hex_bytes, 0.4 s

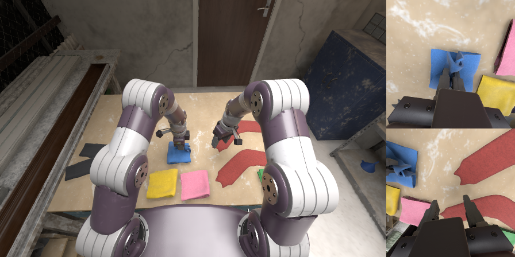R 125 657 430, -14 99 -1, 86 13 50, 55. L -62 715 443, 1 100 0, 1 0 -100, 10. Base. Head 0 52. Camera 1599, 0 79 62, 100 0 0

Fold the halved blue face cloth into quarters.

8008008008008008006A36FC88072C8088D27FBF1A800800800800800
